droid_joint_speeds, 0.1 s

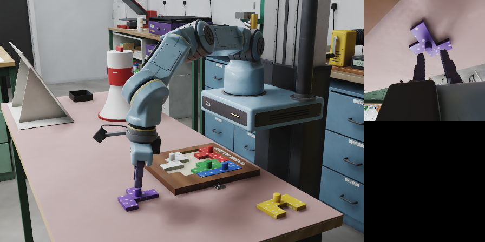R joints -32 77 21 35 -52 78 -136, 654 432 54, 13 -3 -99, 32 95 1, 30. Torso joints 497. Base. Camera 963 1261 446, -43 -85 -29, -89 46 -1

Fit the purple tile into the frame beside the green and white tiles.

[0.00, 0.06, 0.00, -0.01, 0.01, -0.06, 0.03, 0.59, 0.000, 0.000, 0.000, 0.00]
